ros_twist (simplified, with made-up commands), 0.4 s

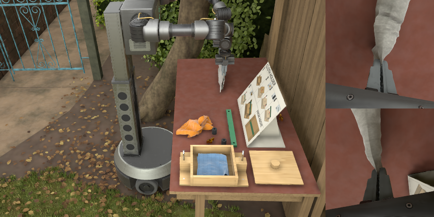R 528 -55 936, 0 0 -100, 100 3 0, 2. L 524 180 937, 0 0 -100, -100 -2 0, 2. Base. Camera 359 -1811 1968, -10 80 -59, 99 9 -5

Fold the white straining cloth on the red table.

right_twist: {linear: {x: -0.043, y: -0.035, z: 0.048}, angular: {x: 0.01, y: 0.01, z: -0.01}}
right_gripper: {position: 0.005}
left_twist: {linear: {x: -0.041, y: -0.026, z: 0.048}, angular: {x: 0.00, y: 0.01, z: 0.01}}
left_gripper: {position: 0.004}
cmd_vel: {linear: {x: 0.000, y: 0.000}, angular: {z: 0.000}}
